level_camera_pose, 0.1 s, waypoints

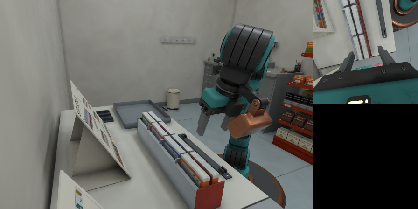R 161 226 469, -9 95 30, 93 -3 37, 70. Base. Camera 455, 1 33 94, 100 -3 0
R540556367491595530593497537070 B500500500

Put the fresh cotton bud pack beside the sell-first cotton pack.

done
